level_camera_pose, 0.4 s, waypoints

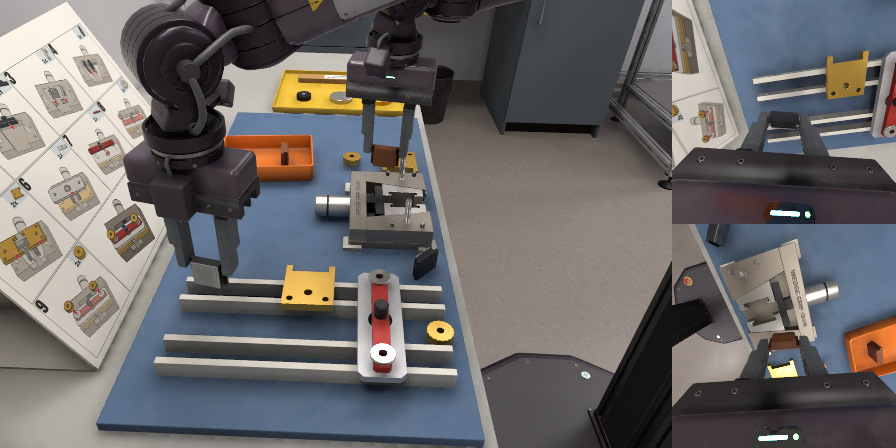R 76 341 662, 0 100 0, -97 0 23, 39. L -127 346 417, 1 100 0, 96 -1 -27, 39. Base. Camera 450, 1 59 81, 100 -2 0
R519585416500600500403500523039 L468587354501600500596499473039 B500500500

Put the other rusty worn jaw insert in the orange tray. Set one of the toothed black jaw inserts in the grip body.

R500588431500600500445500583029 L468587354501600500596500473030
